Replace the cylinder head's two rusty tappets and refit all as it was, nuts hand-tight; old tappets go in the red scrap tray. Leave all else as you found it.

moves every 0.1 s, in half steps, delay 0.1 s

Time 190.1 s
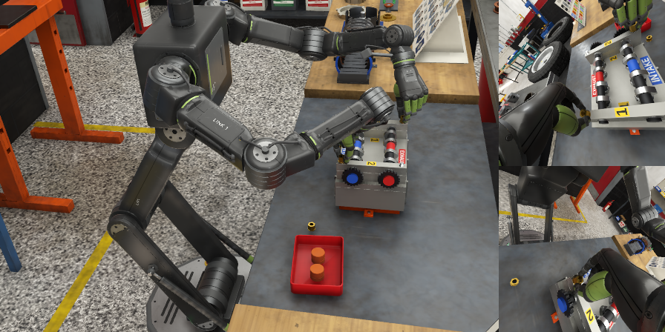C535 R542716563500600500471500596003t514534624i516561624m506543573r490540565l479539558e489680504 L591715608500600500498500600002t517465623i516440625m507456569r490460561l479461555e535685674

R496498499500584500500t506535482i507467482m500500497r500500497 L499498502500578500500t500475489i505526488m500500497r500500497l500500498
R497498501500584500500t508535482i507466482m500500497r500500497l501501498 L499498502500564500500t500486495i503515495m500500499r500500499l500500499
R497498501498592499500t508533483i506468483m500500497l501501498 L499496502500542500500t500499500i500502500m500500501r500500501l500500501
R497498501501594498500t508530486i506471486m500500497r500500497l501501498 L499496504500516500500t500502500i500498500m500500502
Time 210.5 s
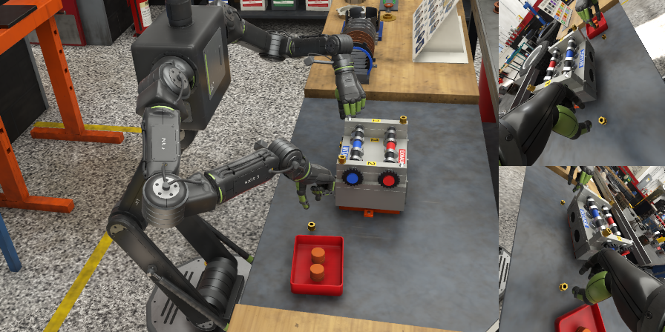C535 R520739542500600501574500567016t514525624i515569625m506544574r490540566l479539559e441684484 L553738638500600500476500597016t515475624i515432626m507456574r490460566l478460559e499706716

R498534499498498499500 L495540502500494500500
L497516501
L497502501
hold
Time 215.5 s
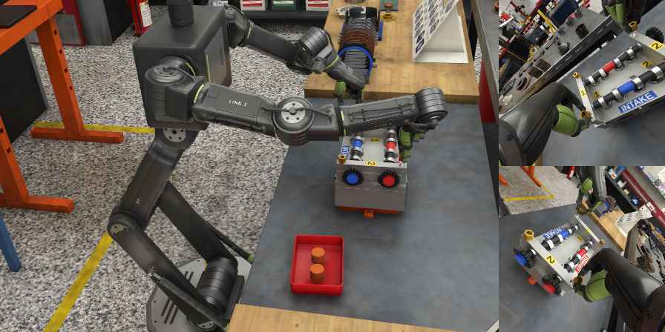C535 R579712555500600501497499600005t516533624i516561625m506545563r490543556l478542551e510669531 L554711616499600502401498515006t516469624i516440626m506456567r490458559l479459554e525702684

Rt501511497 Lt500495499i501505499
Rm500500499l501500500 Lt500493498i501507498
Rt500509498i501491497 Lm500500498r499499499l500499499
R495498502501500498500t500506499i500494498 L499502502501500496500t500495499i501505498
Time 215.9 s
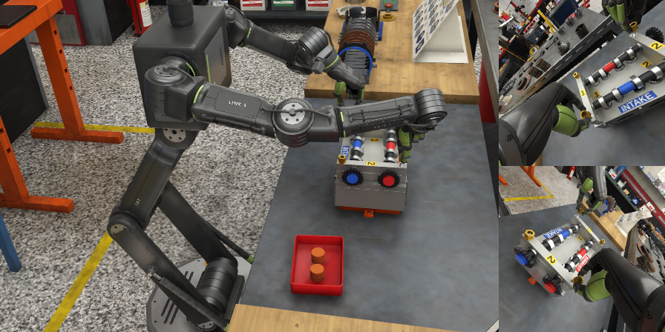C535 R579713555500600501497499600004t516533624i516561626m506545563r490543556l478542551e509669530 L554711616499600502401498515005t516468624i516441626m507456567r490459560l478460554e525702684

R493502502503500497500t500504499i500495498m500499502r500499501l501499501 L500510500507500492500t500496499m500500499
R492508499505500498500t500503499i500497499m500499503r500499502l501499502 L498516499507500492500t500495499
R494512498m500499504r500499503l500499503 L498514499504500495500t500491498i501508498
R496512499m500500504r500499503l500499503 L498512499t501487496i502512496m500499499r500500499l501500499
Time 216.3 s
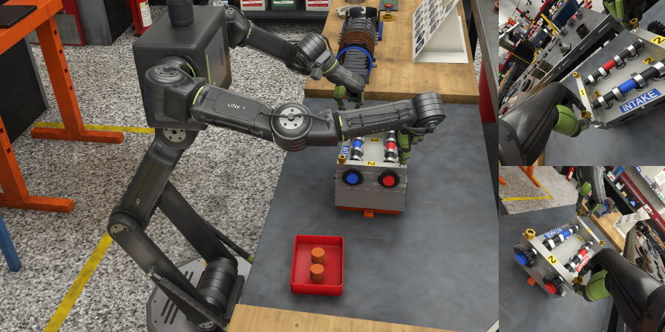C535 R578714555501600503497497600005t515532624i515561625m507544565r490542558l479541553e508671529 L555714616503600506401502515005t516468624i516441625m507456566r490458559l478459554e524702684

R497510503t501507498i501493498 L499510502t501486496i502513496m500499498r500499498l501499498
R497506503500512500500t501509498i502491498m500500499r500500499l501500499 L497508501500512500500t501489497i502511496m500499498l500499498
R497502501500536500500t501510497i502491497m500500497r500501498 L497502501500536500500t501491497i501509497m500500498r500499498
R496502500500554500500t501511497i501491497r500501497l500501498e457536434 L496502500500554500500t500493498i500507498
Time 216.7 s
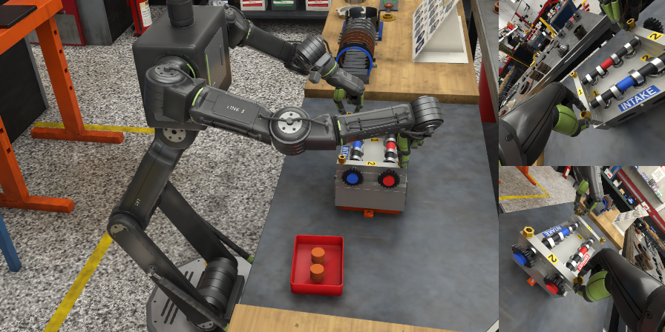C535 R578716555501600503508497600004t515532624i516560625m507544566r490542559l479541553e506675525 L555715616504600506403503526005t516468624i516441625m507455564r490457557l478458552e523702687

R496502500500562500500t501508498i500493498m500501498l500501498 L496502500500562500500
R496502500500572500500 L496502500500572500500t500491498i501508498
R497500501500586500500t502510497i501492497m500501499r500501499 L497502501499586502500i501509497
R497502501500594500500t502508498i501492498m500500499 L497502503499594502500t500493498
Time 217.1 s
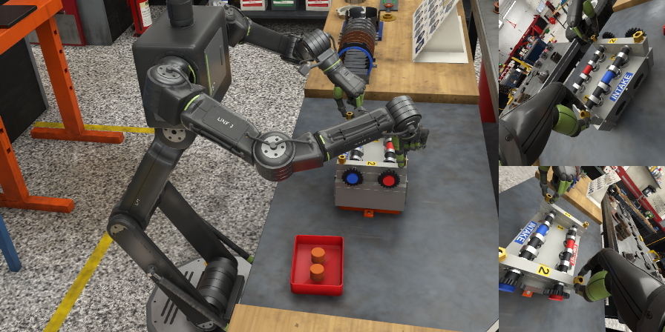C535 R578716555502600501558498582005t514533624i516560625m507545564r490543557l478541552e495681511 L555715615506600504430502571005t516468624i516440626m507455563r490457556l478458551e520698700

R497502501500596500500t502507498i501494498e470518473 L497500503498596499500t500494499i501507498e499462542
R497500501500594500500t502509498i501492498 L497500501498594499500t500496499i501505499m500500501r500500501e512448530
R497500501500594500500t503508498 L497500503497596501500m500500502r500501501l501501501e520452510
R497500501500600500500 L499498504497600501500t501496499i501504499r500501502l501501502
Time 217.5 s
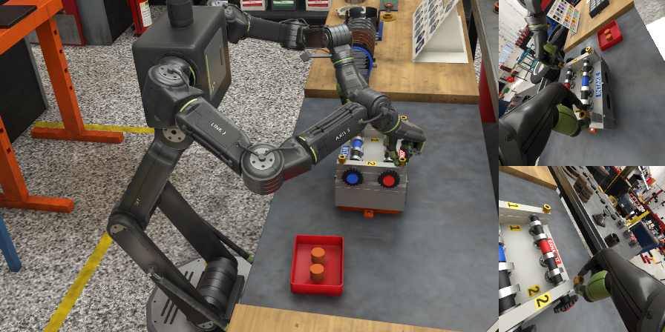C535 R578716555502600500597498526004t514533624i515561625m507545563r490543557l478542552e491683508 L554715616507600499493501600006t516468624i516440626m507455564r490457557l478458552e522689706

R497498501497606501500t503506498i501493498 L499496502499604502500t500498500i500504499m499501503r500501502l501501502
R497498501497614501500t502504499i501495499m500500501r500499500 L499496502500612500500t500499500i500503499m499501503r500501503l501501502
R497496501498610499500t501503499i500497499 L499496502498610499500i500502499m500500502r500500501l500500501
R497496501498586499500t500501500i500499500m500500501r499500500 L497496501498586499500t500499500i501501500m501499499r500500499l500500499
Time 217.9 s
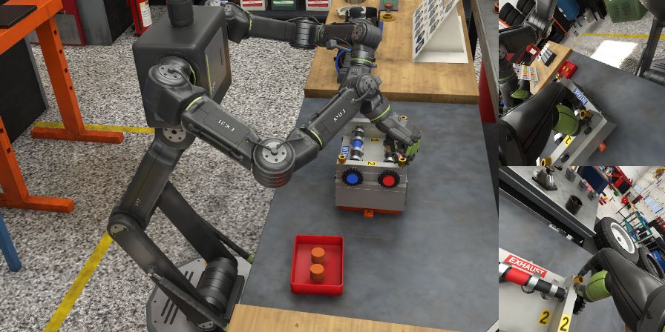C535 R578716555501600499586499449005t515533624i516561626m507545564r490542557l478542552e499685519 L554715616503600494566502575006t516469624i515439626m506456567r490459560l479460554e530686693

Rt500499500i500501500m500500499r500501500 L497496501502540501500t500501500i500499500m501500498
R496496500501468503500t500497500i500503500m500500499 L500496500509466504500t500503500i500497500m500500498
R496498500502408505500t500494500i499506500m500500501r500500501l500500501 L500498500513408505500t499506499i499493499m499500500l500500501e478502556
R494498498503386503500m500501504r500500503 L498498499507386505500t499504499i499493499m499499503r500501504
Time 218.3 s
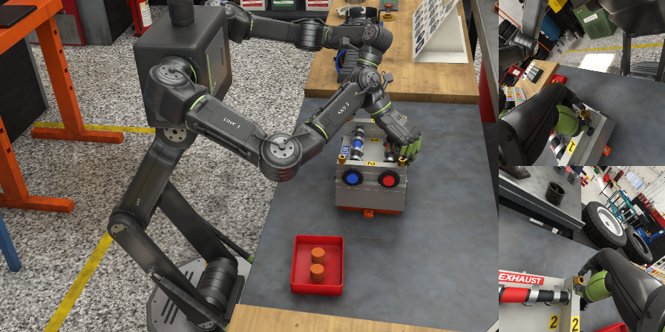C535 R578716555499600499592501461010t514530624i515565626m507545563r490543557l478542552e498685517 L555715616501600499555500583011t516471624i515435626m507456565r490459558l478460553e530686694

R494496498502386501500i500503500m500500505r500498506l501498505e461488442 L496498499501386503500t499502500i500496500m500500504
R496496499503392499500m500497505r500499504l500499504e474478458 L498498499500394500500i500499500m500500504r500500504l500500502
R501496498503400499500m499498505r500500503l500499502 L498498499500402500500i500501500r500499503e472518532
R501496496503404499500t501500500m499500505r500500502l500500502 L496498499498406499500i500502500m500500502r500500502l501502503e471556497
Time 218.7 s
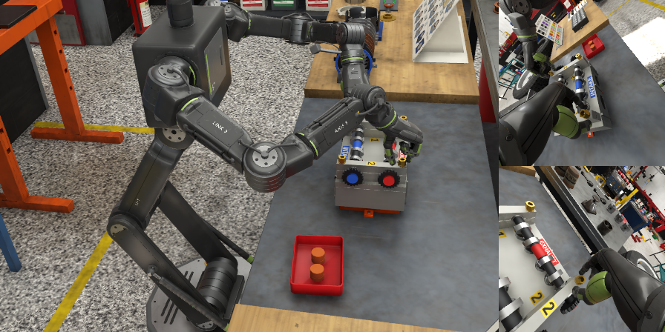C535 R578716555499600499592502538014t514526624i515568626m507543570r490542562l478540556e492681508 L555715616500600501479499598015t515474624i515431625m506456570r490459563l478460555e522687706

R501498498503406499500 L496498499498406499500m500500502r500500502l501501504e477568476
R498496499503408499500t501505500i500494500m500501503r500498503l501499504 L498498499500406500500t500495500i500505500m500501504r500501502
R498496499501408498500t500505500m500500502 L498498499502408501500i500506500
R497498501501406498500i500494500 L498498499502408501500t500495500i500506500l500500501
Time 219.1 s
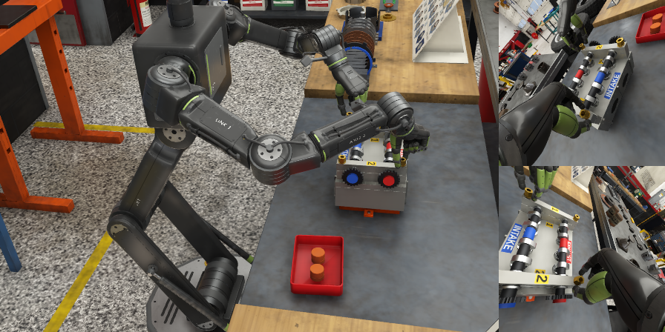C535 R578716555499600500547500588009t515529624i515564626m506544574r490540565l479539559e498679514 L554715616500600500422500562009t515470624i515435626m507457573r490460566l479461559e520698700

R497498501501416498500i500495499 L498496499500414500500t500496499i501505499
R497498501501436498500t501515495i502483494m500500498r500500498l500500498 L497498501501426498500t501482494i503518493m500500498r500500498l500500499
R498496499500472500500t503526490i505474488m500500497r500500497 L497498501503458499500t503471487i505529486m500500497r500500497l501500497
R496498499498522499500t503526489i505475488m500500497l501500497 L496498500502508501500t503469486i505529486m500500497
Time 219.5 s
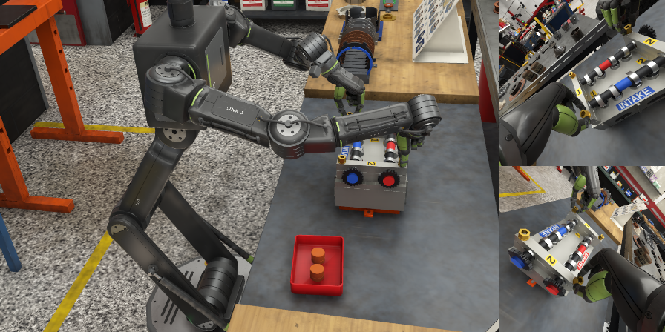C535 R579716555500600501504499600004t516533624i516559625m506544573r490540564l479539558e507672527 L555715616501600499401501516003t515466624i516440624m507457572r490460564l479461558e523702689

R496496500498556499500t502525490i505476489m500500497r500500497l501501497 L496498500502546501500t505466483i506532483m500500497r500500497l501499497
R494496500500568500500t502524491i504477490m500500497r500500497 L496498500502560501500m500500497r500500497
R496496499500580500500t503522492i504478491m500500497r500500497l500500498e452524441 L497498501500572500500t505470485i505530484m500500497l500500498
R496496499498590499500t504519494i503482493m500500497r500500497l500500498 L497498501500582500500t505473488i505527487m500500497r500500497l500500498
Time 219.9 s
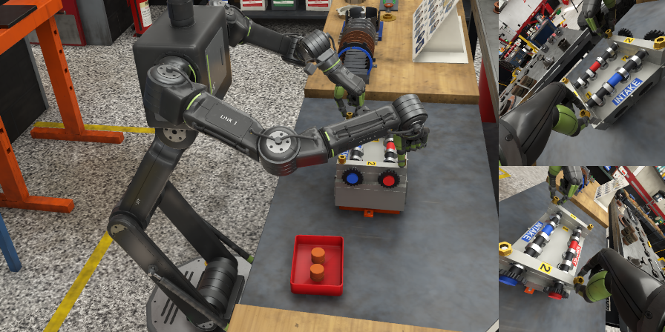C535 R578716555499600500549500587003t513533624i518559625m506544569r490540561l479540555e498679514 L555715616500600500416500554002t515465623i516440624m507457569r490460561l479460555e521699698

R496498500498594499500t504513496i500486495m500500497l500500498 L497498501500584500500t504476490i504523490m500500497l500500498
R496498500501596498500t505509497i500489496m500500497r500501497l500501498e475514477 L497498501497584501500t504479492i504521491m500500497r500499497l500499498
R496498500501594498500t505505499i501493498m500500497l500501498 L497498501497584501500t503482493i503518493m500500497l500499498
R497498501500598500500t504503499i501495498 L497498501498588499500t503484494i501517493m500499498
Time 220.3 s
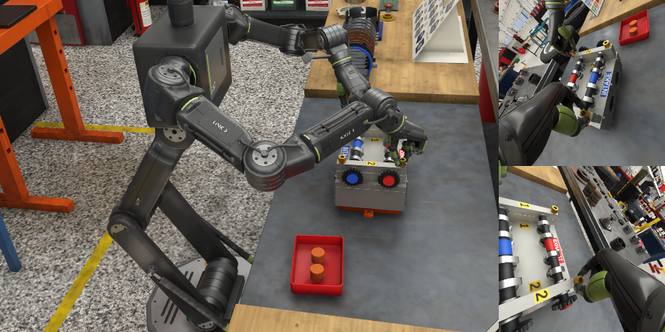C535 R578716555499600500593501536004t514533624i516560625m506544565r491541557l479540553e492682507 L555715616500600500463500593002t515465623i519440625m507457565r490459558l479459552e520694704

R496498500500602500500i500494498m500501499r499502500l500501499 L497498501500590500500t504484494m500499498r499499499l500499499
R497498501498608499500t502505499i501491498 L497498501500594500500t504483494m500499499l500499499
R497498501497616501500t502509497i502486495 L500498500500602500500t503479492i504522491r500499499
R497498501498602499500t500505499i501493498 L498498499498606499500t503476490i505525489r500498499
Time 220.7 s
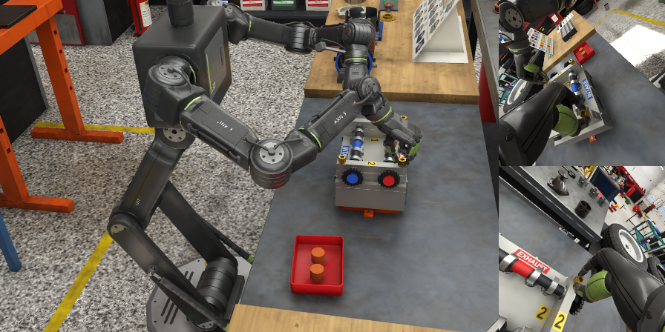C535 R578716555498600501591502460005t516533624i515561626m506545564r490542557l478541552e498683516 L555715616500600500532500595003t516465623i516439625m507455563r490458557l478458551e526691696

R497498501498574499500t499500500i500501500m500499500r501499500 L498496499498608499500t503475489i505526488
R496496500498516499500t500497500i500503500 L497496501500586500500t501487495i502514495r499500500
R496498500498444499500t501496500i500505500e477494459 L498496499501552498500t500501500i500500501r500501500
R494500498500400500500t501496500 L497496501501498498500t500503500i500498500e504486506
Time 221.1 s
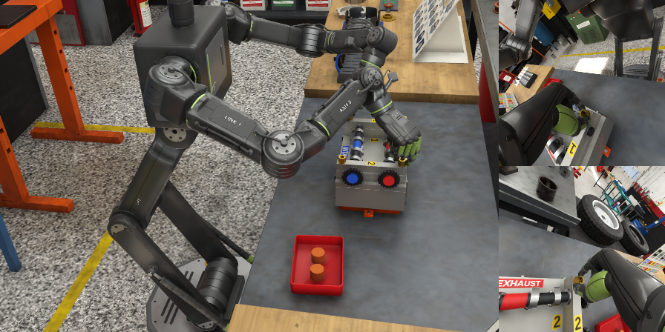C535 R578716555499600500586501449008t516531624i516564625m506544564r491541557l478541552e500683519 L555715616499600500581501559004t516466623i515438625m507455563r490458556l478458551e532687683

R494496498500386500500t500497500i500503500m500500501l500499501 L496498500501438498500t500504500i500496500r500501500e484498558
R497496501500388500500t499498500m500500502r500498503l501498503 L497498503500404500500t500503500
R499496502503396499500t499498500m500500507r499499506l501498503e480484469 L497500503500400500500i500499500e462526569
R500496500503404499500l501498503 L499498502500404500500t500502500m500500501r500500501l500500501
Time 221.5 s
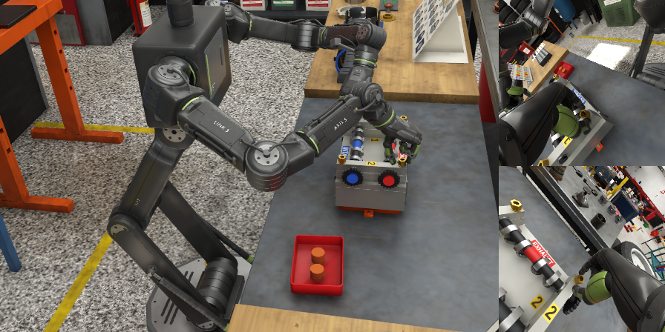C535 R578716555498600499596502526013t516528624i516567625m506544567r491540560l479539554e492681507 L555715616500600501536499593010t516470623i515435625m507455563r490459556l478458551e527689697

R501496498503408499500m500500505l500500502 L498498499498406499500t499503501i500499500m500501505r500500502l500502504
R501496498503408499500r500500502l500500502 L496498499498408499500m500501506r500499504l500501503e467528530
R498498499503408499500t500503501i500495500m500500503r500500503l500500504 L494498498500410500500r500500504l500500503e468560494
R498498499501408498500 L496498499499408502500i500499500m500500505r500500504l500500503e472568472
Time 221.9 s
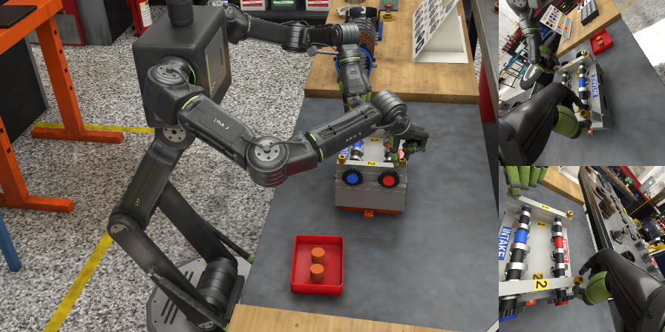C535 R578716555499600500559500581013t515527624i516567626m506543572r490540564l479539557e496679511 L554715616500600500469500595013t516473624i515434625m507457569r490458560l478459554e520696703

R500498500501408498500t500504500i500495500 L498498499500408500500t499499500m499500505r500502506l501502505
R499496502501418498500t500501500i500498500 L497498501502400501500t500495500i500504500m499500505r500501505
R497498501500436500500t501514496i502486496m500500499r500500499l500501499 L498500499502390501500t500495500i500504500e511530433
R496498499500462500500t502526490i504474489m500500497r500500497l501500497 L498498499501400498500t500495500
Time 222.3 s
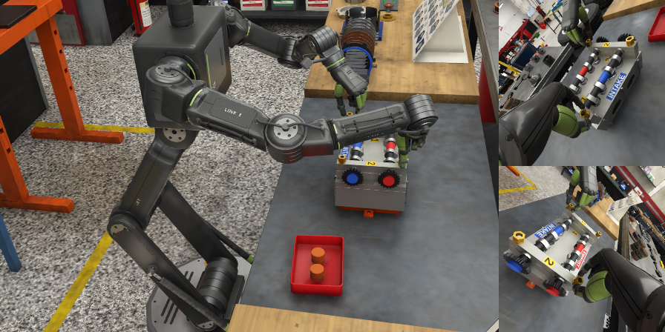C535 R579716555500600501504499600005t516531624i516560625m506544574r490540566l479539559e507672526 L555715616499600500413500549008t515470624i516436625m506457574r490460566l478461559e519705694

R496498499500484500500t503534485i506469484l501500497 L496496499501426498500t499500500i500502500
Rt502525490i503477489m500500497r500500497l501501497 L496496499502458501500t501486496i502514496m500500499r500500499l500500499
R494498500498500499500t504524491i501478490m500500497r500500497l501501497 L498498499502484501500t503470487i505529487m500500497r500500497l501500498
Rt505521492i503480491m500500497 Lt505464481i507535481l501499497
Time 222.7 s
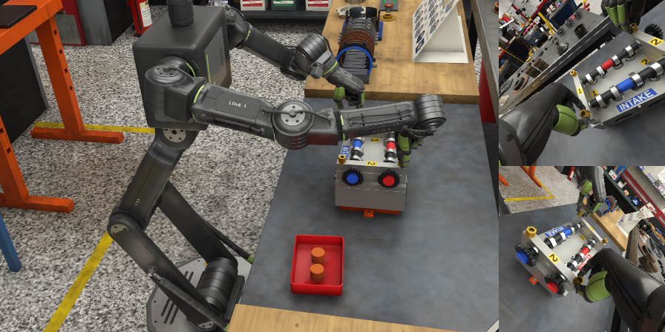C535 R578716555500600501496499600003t514533624i516559625m507544570r490540562l479540555e509670530 L554715616500600499401500515003t515466624i516439625m506457573r490460565l479461559e520707685

Rt505518494i503484494m500500497r500500497l500500498 Lt505467483i506532483m500500497r500500497
Rt504514496i502488496m500500497l500500498 Lt505468485i506531485m500500497r500500497l501499497
Rt503511497i500491497m500500497r500501497l500500498 Lt504471486i505528486m500500497
Rt503508498i500493498m500500497l500501498 Lt504474489i505525489m500500497r500500497l500500498
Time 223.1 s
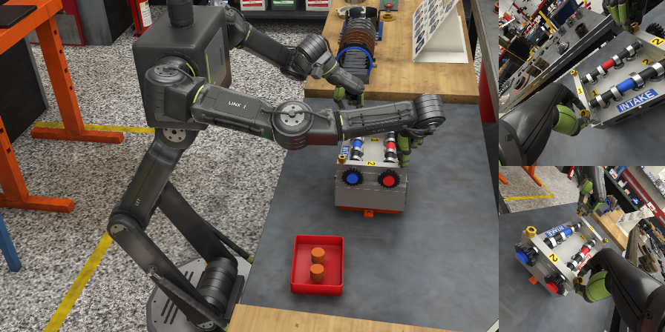C535 R578716555500600501497499600004t515533624i516559625m507544566r490540559l479540553e509670530 L554715616500600500401500515002t515465624i516440625m506456569r490460561l479460555e520707685

R496498499t503506498i501495498r500501498 Lt503479492i504520492m500500497l500500498
Ri501495499m500501498r499501499 Lt502483494i503516494m500500497r500499497l500500498
Ri501494498m500501500r499502499 Lt502486495i502513495m500500497l500499498
Rt502510497i501489496 Lt502488496i499511496m500500497r500499498l500499498
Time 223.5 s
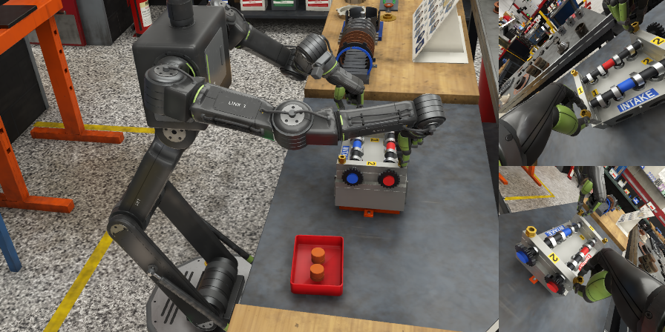C535 R578716555500600501497499600005t516533624i516561625m507545564r490542557l479541552e509670530 L554715616500600500401500515003t515466624i517440625m506456566r490459558l479460553e520707685

Rt502516495i502483494 Lr500499498
R496498499500506500500t502519493i503480492m500500499l500501500 L497498501500506500500t502483494i501515494m500499498l500499499
R496498499500530500500t503522492i504477491 L497498501500528500500t503479493i502518493r499499499
R496498500498552499500t503521493i504478491 L497498501500552500500t503478492i503520492r499499499
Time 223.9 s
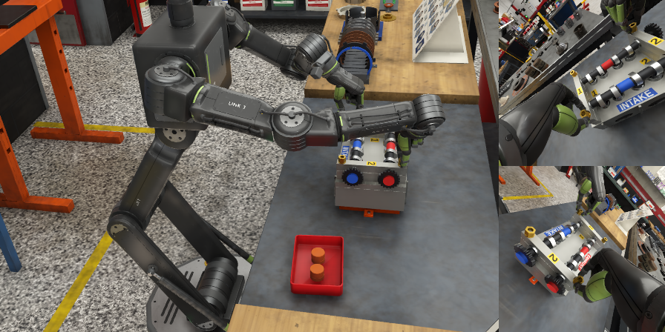C535 R578716555500600500506500600003t516534624i516560625m507545563r490543557l478542551e507672526 L555715616500600500403500523003t516466624i516440625m506456563r490458556l478458551e520707687

R496496500501562498500t503520493i503479492r500500499 L498498499500564500500t502476491i504522491
R496498500500570500500t504517494i501482493 L498498499500570500500t502477491
R496498499500582500500t503513496i502486495l500500499e452518441 L497500501500580500500t502478492i504520492r500499500
R496498499500590500500t503508498i502490497r500501499 L497500501498590499500t501481493i503519493
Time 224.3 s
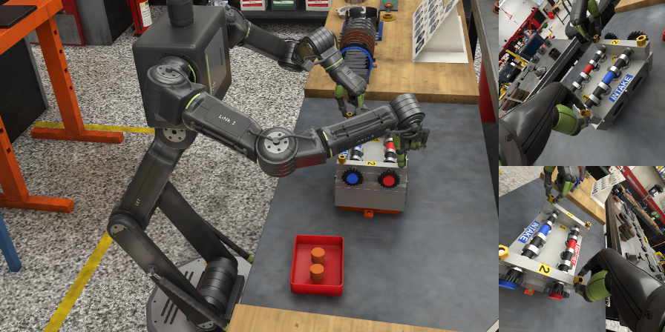C535 R578716555499600500555501584004t516534624i516560625m507545563r490543556l478542551e497678512 L555715616500600501428499569003t516465624i516439625m506455563r490457556l478458551e518703697

R496498500500592500500t502505499i501493498e466516467 L497498501498592499500t501482493i503518493
R496498500500594500500t502504499i501494498l501500501 L498498499498592499500t501483494i502517494
R496498500500594500500t501502499i500495498m500500501r500499501 L500500500500592500500t501485494i503516494
R496498500498596499500m500500502r500499502l501499502 L500500500500594500500t500485495i502515495
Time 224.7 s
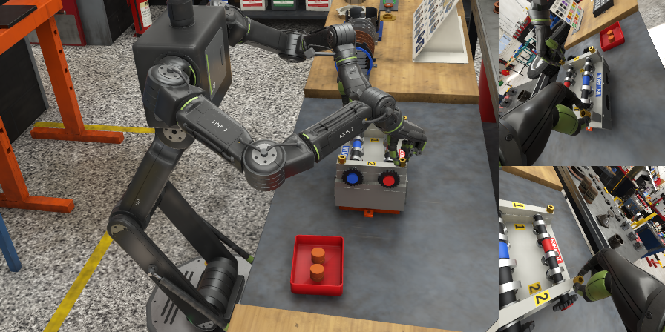C535 R578716555499600500595501531005t516533624i515562625m507545563r490543556l478542551e492681507 L555715616500600500488500599003t516465624i516439625m506455563r490457556l478458551e521698700

R497500501498600499500t501505499i501491498r500499502 L498498499500598500500t500486495
R497498501498608499500t502511497i503484495 L498498499500608500500t500484495i502517494
R497498501498614499500t502514496i503482494 L498500499500614500500t500486496i502515495
R497498501498596499500t501506498i501493498e545498565 L498498499500596500500t500494498i501506498e539458438
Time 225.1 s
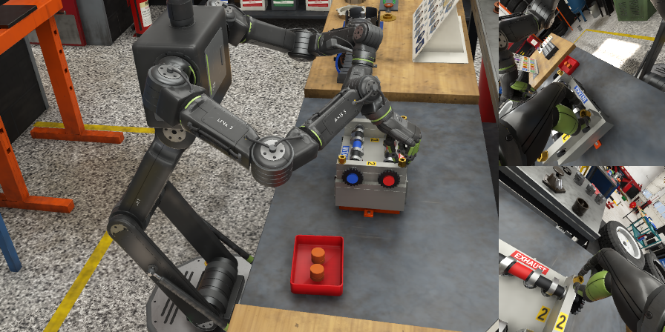C535 R578716555499600501590501455004t516534624i516561625m507545565r490542558l479541553e499682516 L555715616500600500561500580003t516465624i515439625m506455563r490457556l478458551e529693687

R496498500498564499500t499499500i499502500 L498498499500564500500t500501500i500499500e532448467
R496498500500498500500t500497500i500504500 L497498501501496498500t500503500i500497500e509466521
R496498500499428502500t500495500i500506500 L497500501501426498500t499504500i500495500e479502565
R494498498500390500500t500496500i500504500 L495500502500390500500t499504500
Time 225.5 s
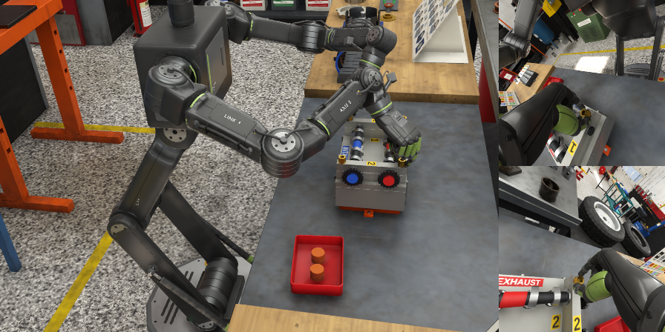C535 R578716555498600500588502453009t516531624i516565625m507545565r490542558l479541553e499681517 L555715616500600500562500578008t516468624i515435625m506455563r490457556l478458551e530687691

R496496500501382498500t500497500m500500502r500500502l500500502 L493498502500384500500t500503500
R498496499501390498500t499498500m500498504r500499505l500499504e468484455 L496498500500390500500t500503500m500501505r500502503l500502504
R501496498503400499500m500499505 L498498499500400500500t500503500m500502507r500501503l500501503e468520539
R501496498503406499500t499498500m499501504r500499504l501499504 L499498497498408499500t499503500m500502507r500502507l501502506e470550505
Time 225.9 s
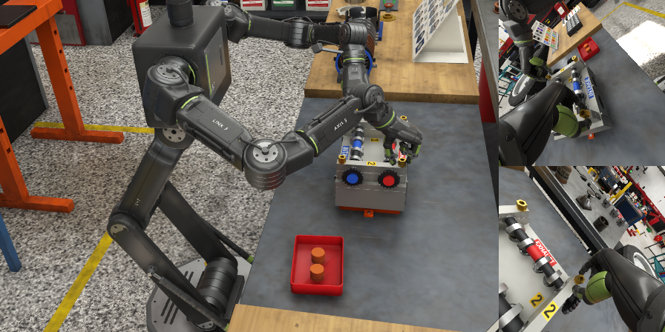C535 R578716555499600499595502531012t515528624i515567625m507543569r490541562l478540556e492679507 L555715616500600501486499599012t516472624i515433625m506457567r490458558l478460554e522690704

R500498500503408499500m499501504r500499503l501499503 L496498499498410499500m500500503r500500504l501500503e473564481
R500496500503406499500r500499503 L496498500500408500500m500500502r500500502l500500503
R498494499501408498500t500504501i500495500m500499503l500500502 L498496499500406500500t500496500i500504500m500499504r500501504l500500503
R497496501501410498500l500500501 L498498499500410500500
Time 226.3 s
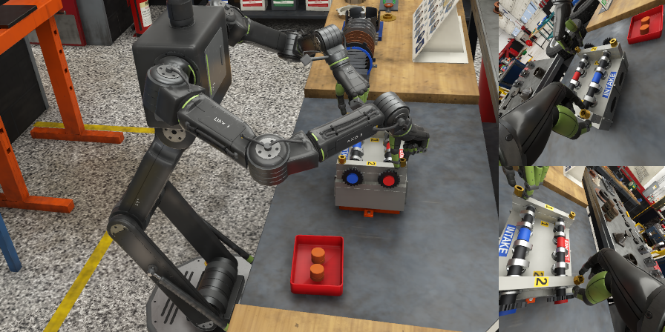C535 R578716554499600500555500584013t515527624i515567626m506544573r490540566l479539559e497678511 L555715616500600500427500569013t515473624i515433625m506458571r490459563l478460558e519700700

R499498502501410498500t500504500i500495500 L498498499502412501500i500504500m500499503l501501502
R499498502501424498500t500504499i500496499 L498498499502424501500t500497500i500504500
R498498499500444500500t501515495i502485495m500500499r500500498l500500498 L498498499500444500500
R496498499500488500500t502525490i504475489m500500497r500500497l501500497 L496498500502488501500t502481494i503519493m500500498r500500498l500500498
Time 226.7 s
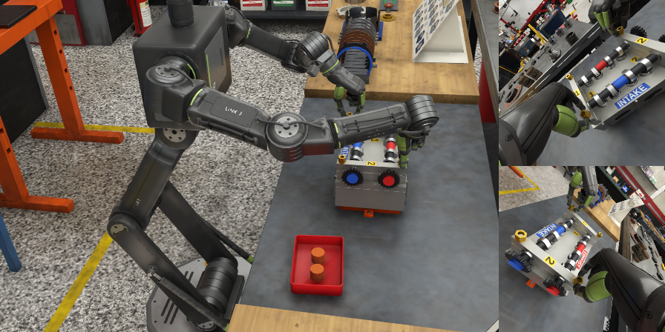C535 R579716555500600501503499600004t515533624i516561625m506543574r490540566l479539559e507671527 L555715616500600499402501521007t515469624i516438625m506457574r490460566l479461560e521704688

R496496500498534499500t503532485i506468483 L496498500502534501500t504464483i507534482m500500497r500500497l501500497
R494496500498560499500t504532485i504469484m500500497r500500497l501501497 L496498500500558500500i507533482m500500497
R494496500500568500500m500500497r500500497e455522435 L496498500500568500500m500500497r500500497l501499497
R496496499500578500500t510529487i503472486m500500497l500500498 L497498501500578500500t503468485i506531484m500500497r500500497
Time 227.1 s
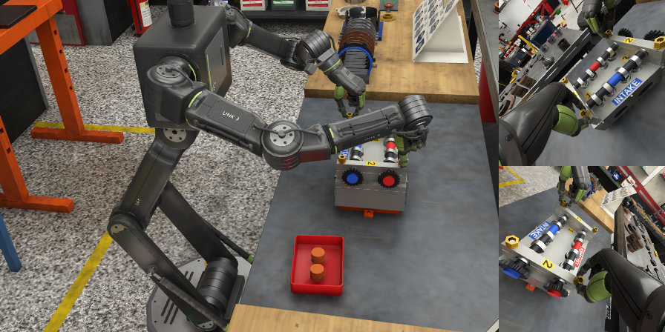C535 R578716555500600500537500593001t510535623i517559625m506543570r490540562l479540555e500677515 L555715616500600500415500553002t516465623i516440625m506456571r490460563l479461557e520702696

R498496499498588499500t511525490i503476489m500500497r500500497l500500498 L497498501500588500500t503471487i506529486m500500497l500500498
R498496499498592499500t511518494i502482493m500500497l500500498e463516464 L497498501498592499500t502477491i504524490m500500497r500500497l500500498
R496498499501592498500t509514496i501486495m500500497r500501497l500501498 L497498501498592499500t501481493i503520492m500500497l500500498
R496498500501594498500t507508498i501491497m500500497l500501498 L497498501497594501500t501486495i502516494m500500497r500499497l500499498
